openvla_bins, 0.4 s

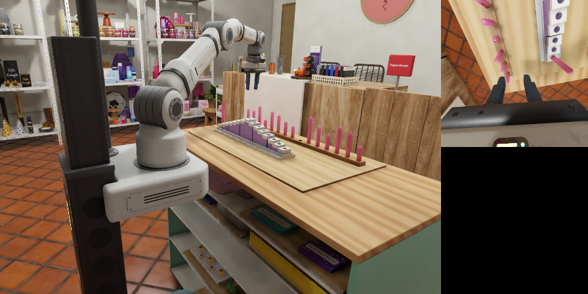R 153 -292 1499, -4 92 39, -92 12 -37, 34. Base. Camera 409, 1 -95 -31

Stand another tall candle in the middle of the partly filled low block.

157 177 151 129 141 133 79 128 128 128
